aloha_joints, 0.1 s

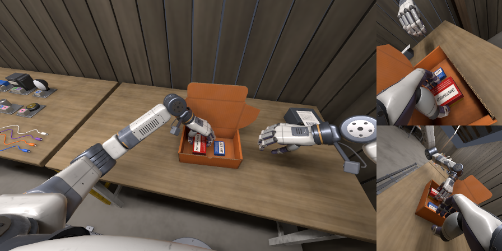R joints 34 66 -34 112 109 -61 -58, 462 -219 145, 14 23 -96, 10 96 25, 30, tips 15 24 124, 21 69 125, 4 69 125, -13 71 122, -28 72 109. L joints 44 23 -47 94 71 -79 -39, 513 27 55, 0 0 -100, -5 100 0, 56, tips 16 -10 125, 21 -81 126, 4 -81 125, -12 -80 121, -28 -77 109. Torso joints 681. Base. Camera 128 14 591, 66 11 -74, 17 -99 0
[0.772, 0.408, -0.818, 1.635, 1.242, -1.384, -0.676, 0.58, 0.016, -0.010, 0.125, 0.021, -0.081, 0.126, 0.004, -0.081, 0.125, -0.012, -0.080, 0.121, -0.028, -0.077, 0.109, 0.585, 1.151, -0.602, 1.961, 1.906, -1.072, -1.012, 0.32, 0.015, 0.024, 0.124, 0.021, 0.069, 0.125, 0.004, 0.069, 0.125, -0.013, 0.071, 0.122, -0.028, 0.072, 0.109, 0.681, 0.000, 0.000, 0.000]

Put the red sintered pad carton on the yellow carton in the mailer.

[0.831, 0.416, -0.783, 1.708, 1.275, -1.453, -0.578, 0.68, 0.015, -0.005, 0.125, 0.021, -0.087, 0.126, 0.004, -0.088, 0.125, -0.012, -0.088, 0.121, -0.028, -0.089, 0.109, 0.613, 1.041, -0.669, 2.007, 1.732, -1.026, -0.990, 0.32, 0.015, 0.023, 0.124, 0.021, 0.070, 0.125, 0.004, 0.070, 0.125, -0.013, 0.071, 0.122, -0.028, 0.072, 0.109, 0.681, 0.000, 0.000, 0.000]
